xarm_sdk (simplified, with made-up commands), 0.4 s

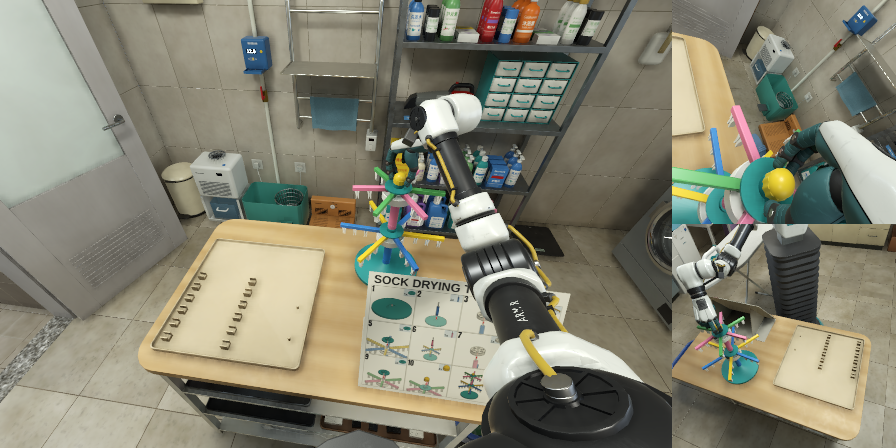R 543 -518 363, -1 -1 -100, 100 7 -1, 31, tips 14 23 125, 24 69 125, 6 69 125, -10 40 59, -22 41 52. Base. Head -30 42. Camera 64 -49 790, 64 -37 -67, -50 -87 0
arm.set_servo_cartesian([543.5, -518.2, 363.1, -179.4, 0.6, 94.2])
arm.set_gripper_position(278)
arm.move_thumb(14.5, 22.9, 124.5)
arm.move_index(24.2, 69.0, 125.0)
arm.move_middle(6.3, 69.5, 124.9)
arm.move_ring(-10.0, 40.0, 58.6)
arm.move_little(-22.1, 40.7, 51.9)
base.move(0.0, 0.0, 0.0)
head.move(-30.0, 41.9)

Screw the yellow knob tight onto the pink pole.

arm.set_servo_cartesian([545.0, -518.3, 364.0, -180.1, -0.2, 127.2])
arm.set_gripper_position(286)
arm.move_thumb(14.6, 22.6, 124.5)
arm.move_index(24.2, 69.2, 125.0)
arm.move_middle(6.3, 70.5, 124.9)
arm.move_ring(-10.0, 40.0, 63.6)
arm.move_little(-21.7, 40.1, 57.4)
base.move(0.1, 0.2, 0.0)
